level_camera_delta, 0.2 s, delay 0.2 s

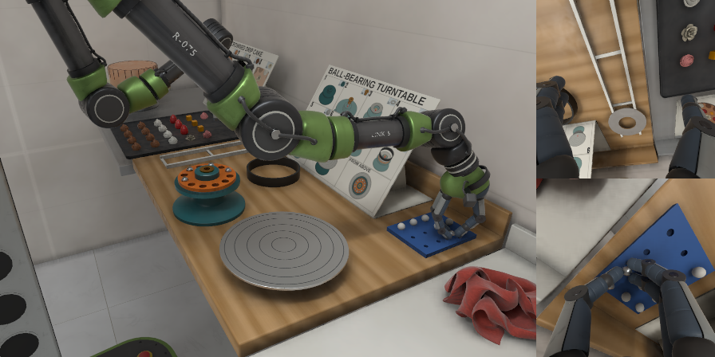R 392 496 743, 0 100 0, -98 0 18, 6, tips 0 -12 145, 12 11 146, -12 10 146. L -155 391 1255, 0 100 -1, -17 1 98, 126, tips 0 86 139, 12 -85 140, -12 -85 140. Base. Camera 522, 0 45 89, 100 0 0

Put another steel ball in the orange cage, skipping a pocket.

R490480501500498501494t500507497i500495498m500496498 L500500500t500500500i500499500m500500501 B500500500
